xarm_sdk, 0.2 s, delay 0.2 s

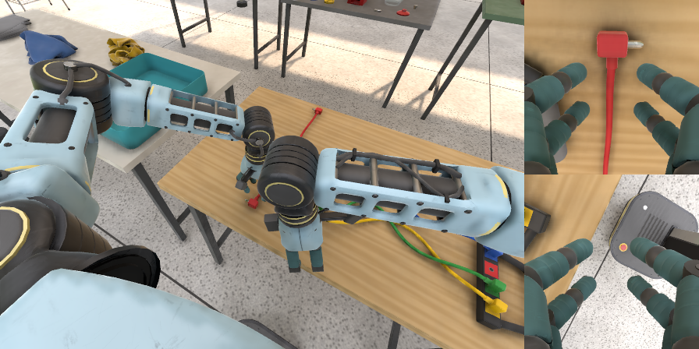R 300 51 151, 5 -23 -97, -88 -47 6, 28, tips 18 -22 131, 19 22 131, -19 22 131, -19 -22 131. L 439 238 42, 0 0 -100, -2 100 0, 38, tips 19 27 131, 19 -27 131, -19 -27 131, -19 28 131. Base. Camera 118 40 588, 53 31 -79, 51 -86 0
right.set_servo_cartesian([299.7, 51.3, 150.7, 176.4, -13.1, -61.1])
right.set_gripper_position(213)
right.move_thumb(18.1, -22.0, 130.8)
right.move_index(18.6, 22.2, 131.3)
right.move_middle(-18.6, 21.7, 131.3)
right.move_ring(-18.6, -21.8, 131.3)
left.set_servo_cartesian([438.6, 238.2, 42.1, -179.8, 0.0, -178.8])
left.set_gripper_position(292)
left.move_thumb(18.6, 27.3, 131.2)
left.move_index(18.6, -27.2, 131.4)
left.move_middle(-18.6, -27.4, 131.1)
left.move_ring(-18.6, 28.0, 131.0)
base.move(0.0, 0.0, 0.0)

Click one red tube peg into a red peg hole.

right.set_servo_cartesian([322.0, 35.3, 152.6, 181.4, -7.8, -85.0])
right.set_gripper_position(330)
right.move_thumb(18.1, -29.7, 131.5)
right.move_index(18.6, 30.0, 131.3)
right.move_middle(-18.6, 29.3, 131.2)
right.move_ring(-18.6, -29.4, 131.3)
left.set_servo_cartesian([441.5, 235.7, 17.3, -179.8, -0.1, -179.8])
left.set_gripper_position(154)
left.move_thumb(18.6, 18.6, 131.2)
left.move_index(18.6, -17.0, 131.4)
left.move_middle(-18.6, -18.9, 131.1)
left.move_ring(-18.6, 19.5, 131.0)
base.move(0.2, 0.1, 0.0)
